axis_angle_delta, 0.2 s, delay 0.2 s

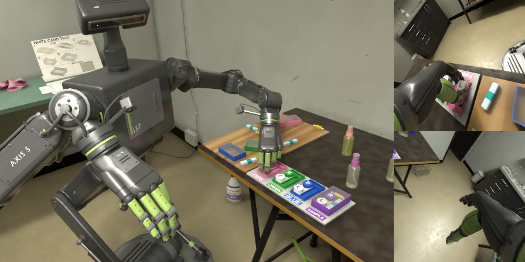R 380 -328 249, 0 0 -100, 100 0 0, 96, tips 15 -12 123, 21 106 124, 4 106 125, -13 107 122, -28 104 102. L 392 221 34, -1 0 -100, -36 93 1, 21, tips 15 -28 124, 24 -64 125, 6 -63 125, -9 -41 58, -21 -41 52. Base. Camera 709 -628 620, -51 74 -44, 84 53 -8

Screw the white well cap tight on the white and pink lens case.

right position: 0.0 0.0 0.0
left position: 0.0 -0.1 0.0; rotation: -0.02 -0.04 -1.00 8.8; gripper: 2.8; thumb: 0.0 0.4 0.0; index: 0.1 -0.5 0.0; middle: 0.0 -0.4 0.0; ring: 0.0 0.1 0.1; little: 0.0 0.1 0.1
base: 0.0 0.0 0.0
